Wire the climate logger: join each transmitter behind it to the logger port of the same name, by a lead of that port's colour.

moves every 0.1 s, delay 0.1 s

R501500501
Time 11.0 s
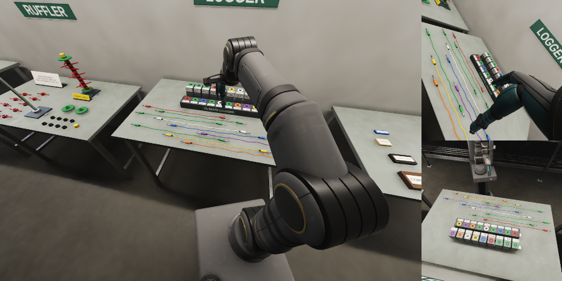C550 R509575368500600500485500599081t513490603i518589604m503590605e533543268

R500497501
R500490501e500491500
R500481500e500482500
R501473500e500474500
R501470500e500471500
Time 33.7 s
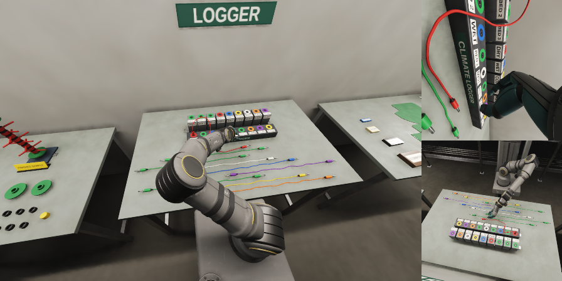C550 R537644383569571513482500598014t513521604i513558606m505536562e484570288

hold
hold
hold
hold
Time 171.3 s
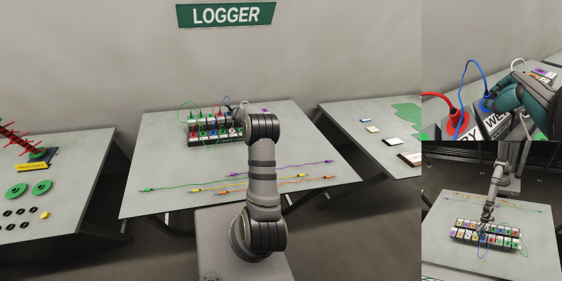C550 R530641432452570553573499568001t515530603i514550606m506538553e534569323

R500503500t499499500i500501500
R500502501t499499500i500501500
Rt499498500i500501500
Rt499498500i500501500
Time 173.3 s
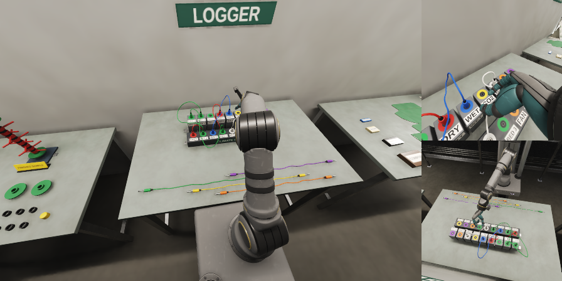C550 R540622416455577545584518552014t513521605i513558606m506537562e525556308

R500498467481519506500
R499503467481518506500
R498506467480518506500
R498508467480518506500
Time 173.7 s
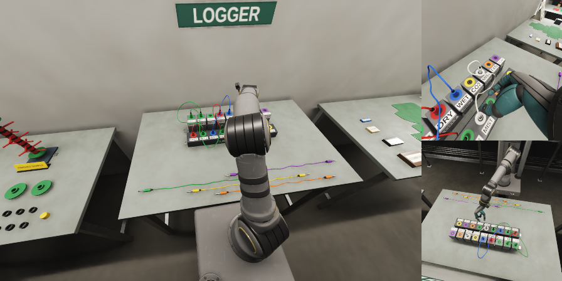C550 R540621406458582537590533529014t513521605i513558606m506537562e519555305

R497509468480518506500
R497509468480518506500
R497509468481517506500
R497510468481517506500
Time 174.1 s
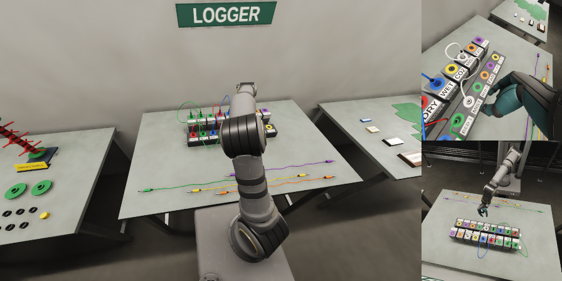C550 R539624395458587528590543503014t513521605i513558606m506537562e517555304

R497510468481517506500
R497510468480518507500
R498510468480518507500
R498510468480518507500
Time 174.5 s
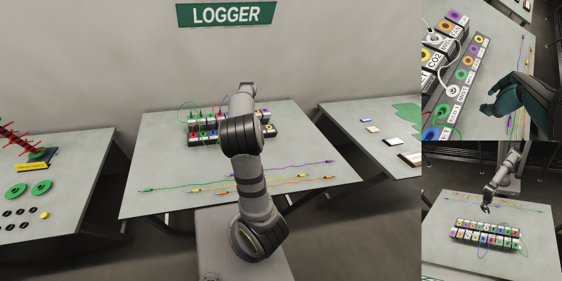C550 R538627385456588518585547477014t513521605i513558606m506537562e516556305

R498509468481517506500
R498509468481517506500
R498510467481517506500
R498511467481517507500
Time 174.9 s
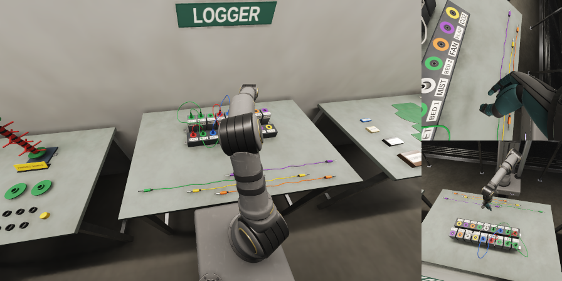C550 R537631374453588509575545452014t513521605i513558606m506537562e516558307

R498511468481518507500
R498512469480518507500
R497514469480517507500
R498516470481517507500
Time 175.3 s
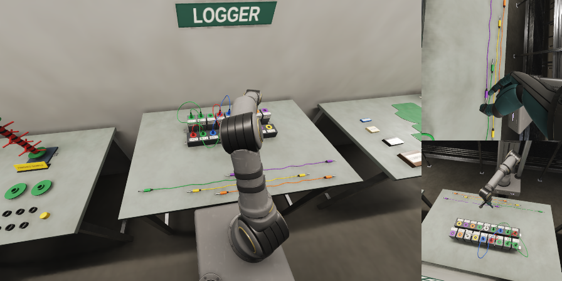C550 R536634364447585500561538430014t513521605i513558606m506537562e517559310

R498517470481517506500
R499518471481518506500
R499520472481518506500
R499522473481518507500
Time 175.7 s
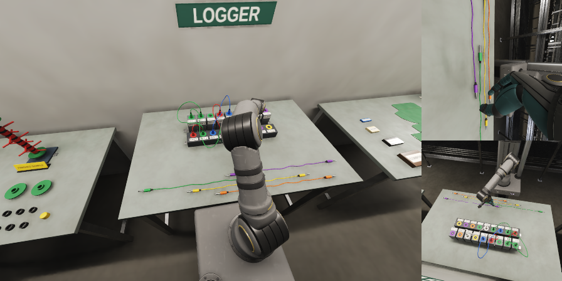C550 R535639354441580494543525413014t513521605i513558606m506537562e518562313

R498523474481517507500
R499526475482517507500
R499530474483516506500
R499531475486512505500
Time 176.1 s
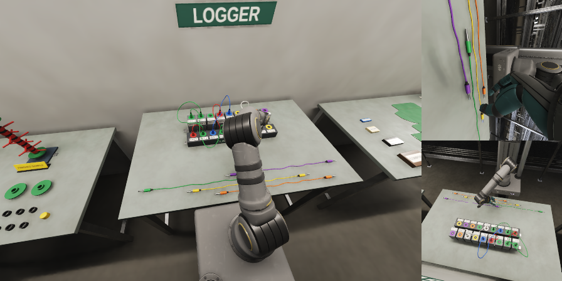C550 R534647346434574490524509403014t513521605i513558606m506537562e520566318

R499528479491508503500
R499521485
R499513491
hold
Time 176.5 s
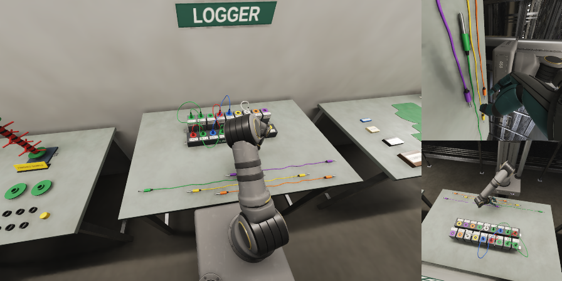C550 R533655339430571489515500401014t513521605i513558606m506537562e522571322

hold
hold
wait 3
R498507500
R495516499500501500500
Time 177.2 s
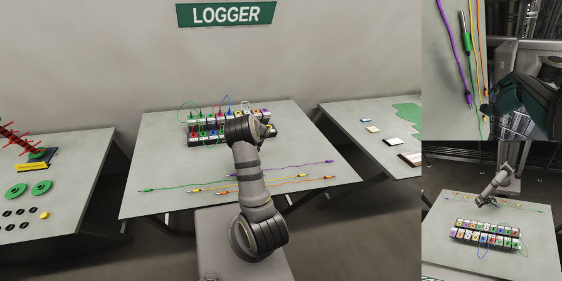C550 R533656339430571489515500401014t513521605i513558606m506537562e521572323

R493525499
R492529499500502500500
R494528499
R497523499
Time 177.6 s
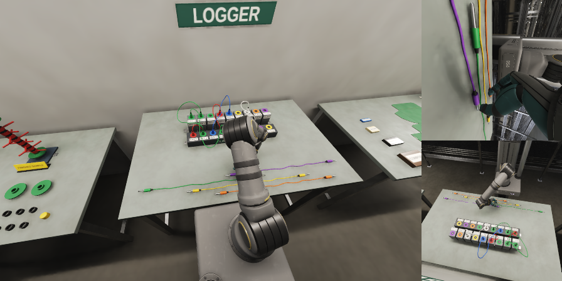C550 R531663339430571490514500401014t513521605i513558606m506537562e521575325

R499515499
hold
hold
Rt500503500i500496500
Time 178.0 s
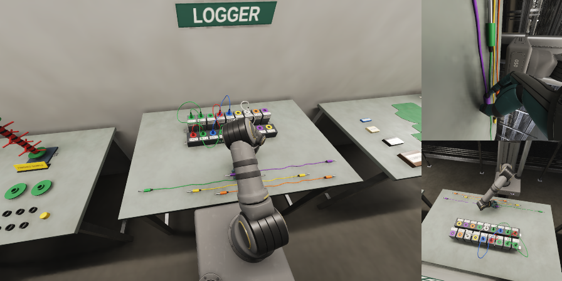C550 R530668338430571491513500401014t512521605i513558606m506537562e521578327

Rt500506500i500494500
R500501501i501493500
Rt501505500i501492500
Rt501505500i501491499
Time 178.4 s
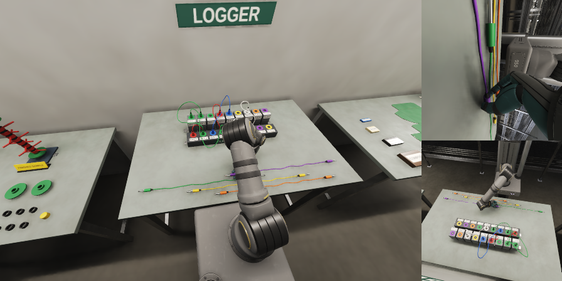C550 R531668338430571490513500401008t512526605i512555606m506537562e521579327

Rt501505500i502489499
Rt500505500i501489499
Rt500503499i501491498
Rt501509497i502487495m500500498
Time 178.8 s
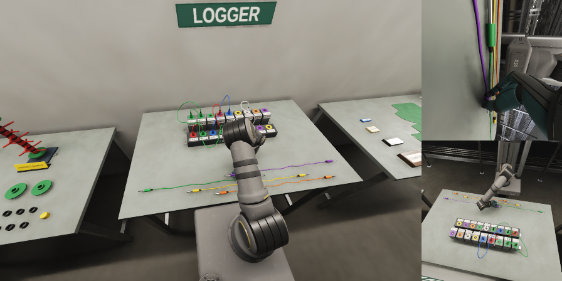C550 R531668338430570490513500401003t512529605i513551607m506537562e521579327

Rt503515494i503484493m500500497
Rt503516494
Rt502516494i503481493m500500497
Rt501515495
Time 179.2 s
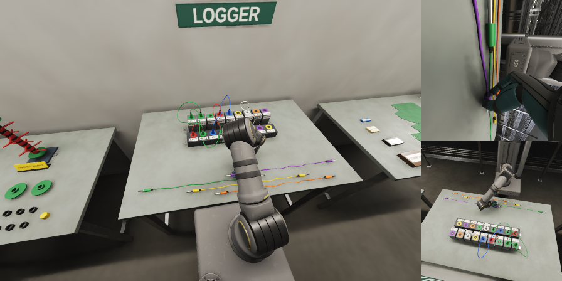C550 R531668338430570490513500401001t513530604i513551606m506537560e521579327

Rm500500497
hold
hold
R502493504t502515495m500500498
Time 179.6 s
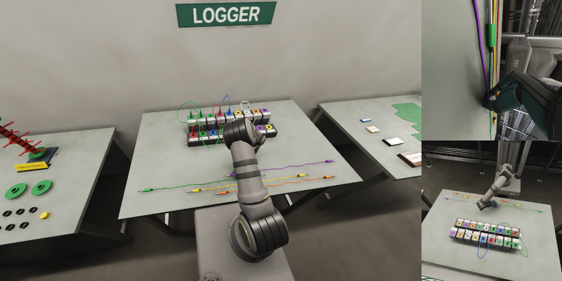C550 R531668338430570490513500401002t512530604i513551607m506537557e521579327

R504484508501499499500
R507472513505497497500t502513496i503483494m500500498
R510464516509495495500t501509497i502488496m500500498
R511464517514492492500t501508498i502490497
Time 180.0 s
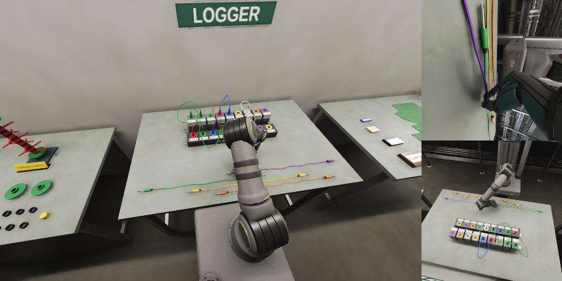C550 R532663341431572491515502401002t513529605i513550607m506537555e521576326

R511467517517490490500t501509497
R510471517518489488500m500500501
R510474518519488488500t501510497
R511476518518488487500
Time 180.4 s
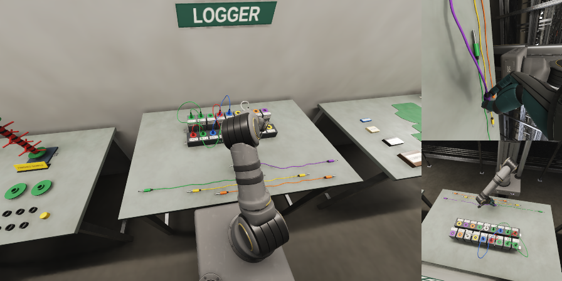C550 R536653346440580498526517405003t513528605i514550607m506537554e519567319

R512477519518487487500
R512478520518486487500
R512479521518486487500
R513481522518486487500
